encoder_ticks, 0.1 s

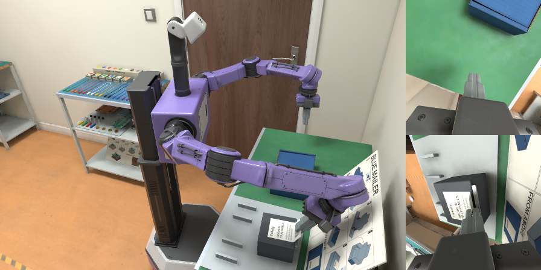R joints 117 48 44 59 -2 -140 -26, 497 -448 890, -49 7 -87, 86 -13 -50, 0. L joints 100 34 90 80 -41 -109 -8, 571 128 926, 0 -17 -98, -100 0 0, 0. Torso joints 627. Base. Camera 353 -1079 1641, -18 82 -55, 98 17 -7
3379,2589,2553,2719,2020,460,1752,0,3188,2438,3070,2961,1587,808,1958,0,627,0,0,2048

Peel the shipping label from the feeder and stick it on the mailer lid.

3385,2588,2551,2722,2025,453,1754,0,3188,2437,3070,2961,1587,808,1958,0,627,0,0,2048
